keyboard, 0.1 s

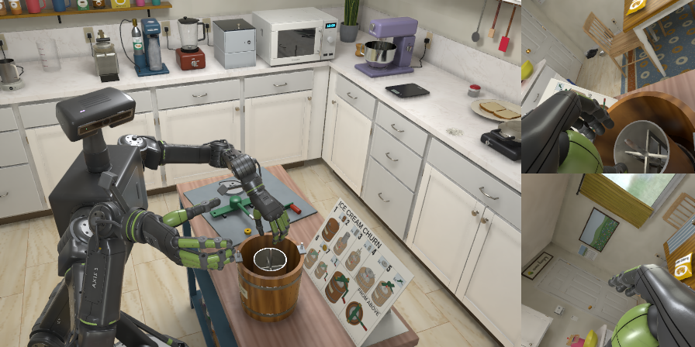R -65 493 610, 96 -15 23, 24 4 -97, 96, tips 15 -12 123, 21 106 124, 4 106 125, -13 107 122, -28 104 102. L 36 886 1040, 9 99 -9, -69 13 71, 45, tips 15 -16 124, 21 -77 125, 4 -77 125, -13 -77 122, -28 -80 109. Base. Camera 1946, 1 54 84, 100 -1 0

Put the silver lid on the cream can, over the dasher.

R> w1 L> a5 r1 w22 i1 x1
